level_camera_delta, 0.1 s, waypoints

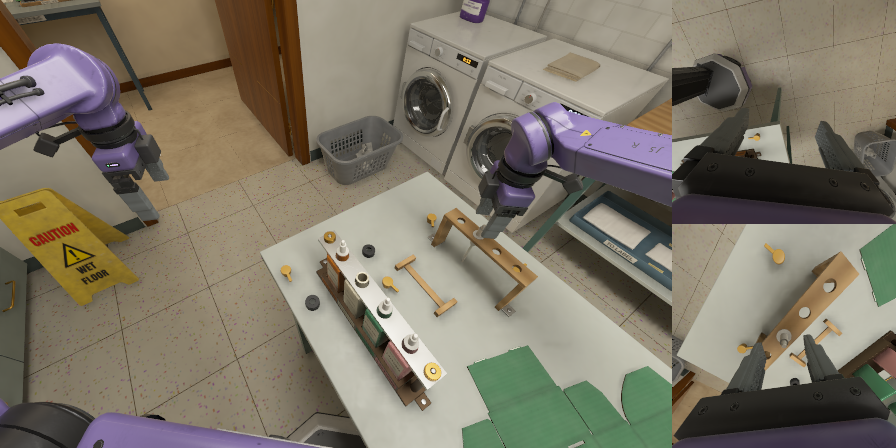R 317 475 388, 0 100 -1, -13 -1 -99, 54. L -342 393 389, 0 100 0, -18 0 98, 93. Base. Camera 649, 0 78 63, 100 0 0

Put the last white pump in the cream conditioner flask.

R499521500501501500476 L500500500500500500501 B501500500
